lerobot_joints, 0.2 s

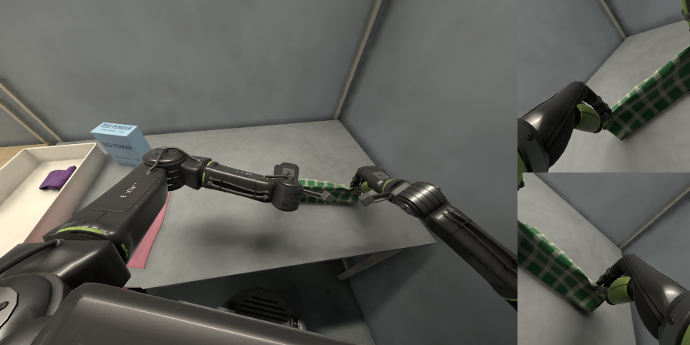R joints 28 58 -37 115 33 -51 33, 519 -257 923, 29 3 -96, 92 26 28, 0, tips 15 38 124, 21 51 126, 4 49 125, -13 47 122, -28 49 109. L joints 72 15 -95 108 16 -92 93, 489 -23 924, 29 3 -96, -96 3 -29, 0, tips 17 -37 124, 22 -50 126, 6 -45 123, -13 -47 122, -28 -49 110. Torso joints 447. Base. Head 10 49. Camera 100 12 1414, 65 12 -75, 18 -98 0
{"right_j1.pos": 27.5, "right_j2.pos": 57.9, "right_j3.pos": -37.0, "right_j4.pos": 115.3, "right_j5.pos": 33.2, "right_j6.pos": -50.8, "right_j7.pos": 33.3, "right_grip.pos": 0, "right_thumb_x.pos": 14.8, "right_thumb_y.pos": 38.1, "right_thumb_z.pos": 124.3, "right_index_x.pos": 21.4, "right_index_y.pos": 50.7, "right_index_z.pos": 125.7, "right_middle_x.pos": 4.2, "right_middle_y.pos": 48.9, "right_middle_z.pos": 124.9, "right_ring_x.pos": -12.9, "right_ring_y.pos": 47.3, "right_ring_z.pos": 121.9, "right_little_x.pos": -28.0, "right_little_y.pos": 48.8, "right_little_z.pos": 109.4, "left_j1.pos": 71.7, "left_j2.pos": 15.2, "left_j3.pos": -95.0, "left_j4.pos": 108.5, "left_j5.pos": 16.5, "left_j6.pos": -92.0, "left_j7.pos": 93.0, "left_grip.pos": 0, "left_thumb_x.pos": 17.3, "left_thumb_y.pos": -36.9, "left_thumb_z.pos": 124.3, "left_index_x.pos": 22.1, "left_index_y.pos": -49.8, "left_index_z.pos": 125.5, "left_middle_x.pos": 6.1, "left_middle_y.pos": -45.4, "left_middle_z.pos": 123.0, "left_ring_x.pos": -12.6, "left_ring_y.pos": -46.9, "left_ring_z.pos": 122.0, "left_little_x.pos": -27.6, "left_little_y.pos": -49.0, "left_little_z.pos": 109.6, "t1.pos": 447.3, "forward.pos": 0.0, "left.pos": 0.0, "turn_left.pos": 0.0, "pan.pos": 10.4, "tilt.pos": 48.7}

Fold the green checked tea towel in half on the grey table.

{"right_j1.pos": 17.9, "right_j2.pos": 60.5, "right_j3.pos": -34.9, "right_j4.pos": 118.6, "right_j5.pos": 25.5, "right_j6.pos": -45.3, "right_j7.pos": 38.7, "right_grip.pos": 0, "right_thumb_x.pos": 21.5, "right_thumb_y.pos": 82.2, "right_thumb_z.pos": 97.2, "right_index_x.pos": 18.0, "right_index_y.pos": 23.6, "right_index_z.pos": 110.7, "right_middle_x.pos": 5.2, "right_middle_y.pos": 36.4, "right_middle_z.pos": 117.6, "right_ring_x.pos": -12.9, "right_ring_y.pos": 47.2, "right_ring_z.pos": 121.9, "right_little_x.pos": -27.9, "right_little_y.pos": 48.7, "right_little_z.pos": 109.4, "left_j1.pos": 68.5, "left_j2.pos": 13.6, "left_j3.pos": -99.6, "left_j4.pos": 110.5, "left_j5.pos": 10.4, "left_j6.pos": -95.4, "left_j7.pos": 97.5, "left_grip.pos": 0, "left_thumb_x.pos": 22.2, "left_thumb_y.pos": -81.6, "left_thumb_z.pos": 97.4, "left_index_x.pos": 17.8, "left_index_y.pos": -23.8, "left_index_z.pos": 111.7, "left_middle_x.pos": 4.8, "left_middle_y.pos": -37.4, "left_middle_z.pos": 118.3, "left_ring_x.pos": -12.6, "left_ring_y.pos": -47.5, "left_ring_z.pos": 121.1, "left_little_x.pos": -28.0, "left_little_y.pos": -49.8, "left_little_z.pos": 109.6, "t1.pos": 448.1, "forward.pos": 0.1, "left.pos": 0.1, "turn_left.pos": 0.0, "pan.pos": 10.2, "tilt.pos": 48.7}
